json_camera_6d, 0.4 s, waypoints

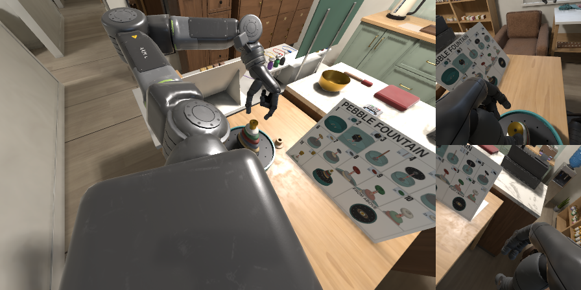R 426 388 105, -8 45 89, 82 -48 31, 30, tips 15 24 124, 24 69 125, 6 70 125, -10 40 66, -22 40 60. L 130 -104 470, -20 84 50, -90 -36 26, 28, tips 15 -17 124, 15 -76 125, 6 -44 73, -10 -41 63, -22 -40 56. Base. Head 75 56. Camera 606, 0 -55 -83
{"right": {"position": [0.426, 0.388, 0.105], "rotation": [-0.564, -0.755, 0.334, 0.822, -0.476, 0.313], "gripper": 0.030, "thumb": [0.015, 0.024, 0.124], "index": [0.024, 0.069, 0.125], "middle": [0.006, 0.070, 0.125], "ring": [-0.010, 0.040, 0.066], "little": [-0.022, 0.040, 0.060]}, "left": {"position": [0.130, -0.104, 0.470], "rotation": [-0.399, 0.395, -0.827, -0.895, -0.363, 0.258], "gripper": 0.028, "thumb": [0.015, -0.017, 0.124], "index": [0.015, -0.076, 0.125], "middle": [0.006, -0.044, 0.073], "ring": [-0.010, -0.041, 0.063], "little": [-0.022, -0.040, 0.056]}, "base": [0.000, 0.000, 0.000], "head": [1.305, 0.983]}

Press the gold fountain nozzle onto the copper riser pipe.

{"right": {"position": [0.426, 0.388, 0.105], "rotation": [-0.564, -0.756, 0.333, 0.822, -0.475, 0.314], "gripper": 0.030, "thumb": [0.015, 0.023, 0.124], "index": [0.024, 0.069, 0.125], "middle": [0.006, 0.070, 0.125], "ring": [-0.010, 0.040, 0.065], "little": [-0.022, 0.040, 0.059]}, "left": {"position": [0.130, -0.146, 0.406], "rotation": [-0.399, 0.393, -0.829, -0.895, -0.364, 0.258], "gripper": 0.028, "thumb": [0.015, -0.018, 0.124], "index": [0.015, -0.076, 0.125], "middle": [0.006, -0.044, 0.073], "ring": [-0.010, -0.041, 0.065], "little": [-0.021, -0.039, 0.059]}, "base": [0.000, 0.000, 0.000], "head": [1.305, 0.983]}
